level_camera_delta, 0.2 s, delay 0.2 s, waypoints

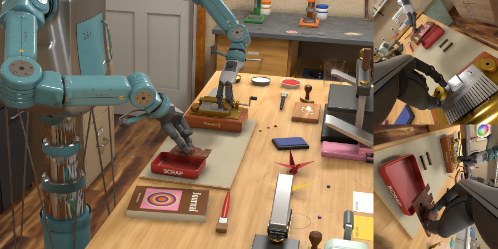R 17 648 1497, 54 82 -20, 27 6 96, 8, tips 16 30 124, 16 62 126, 7 45 63. L 138 662 1879, 0 100 -1, 25 1 97, 3, tips 1 -33 124, 29 -58 126, 7 -44 70. Base. Camera 755, 1 36 93, 100 -2 0

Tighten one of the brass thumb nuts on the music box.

R500500500500500500492t501514496i502484495m500500500 L500500499501499500513t511509500i490490500m500500500 B500500500
